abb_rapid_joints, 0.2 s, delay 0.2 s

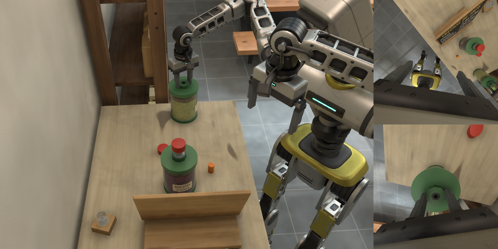R joints 68 130 -84 116 -82 74 -93, 154 -550 173, 0 0 -100, 98 -19 0, 44. L joints 142 7 -99 78 141 -99 71, 341 -21 474, 0 0 -100, 0 -100 0, 110. Torso joints 485. Base. Camera 906 311 1053, -48 -54 -70, -74 67 -1
T_ROB_R: MoveAbsJ [68.3,129.9,-83.6,116.4,-82.3,74.5,-93.0], vmax, fine, tool0;
T_ROB_R: g_MoveTo 43.8;
T_ROB_L: MoveAbsJ [142.2,7.2,-99.5,77.9,141.0,-99.2,70.6], vmax, fine, tool0;
T_ROB_L: g_MoveTo 110.0;
Set_torso [484.8];
Set_base [0.0,0.0,0.0];

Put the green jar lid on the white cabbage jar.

T_ROB_R: MoveAbsJ [65.5,130.3,-83.0,116.4,-80.8,72.2,-43.8], vmax, fine, tool0;
T_ROB_R: g_MoveTo 33.9;
T_ROB_L: MoveAbsJ [142.2,7.1,-99.4,77.7,141.1,-99.4,70.6], vmax, fine, tool0;
Set_torso [483.9];
Set_base [-0.1,0.0,0.0];
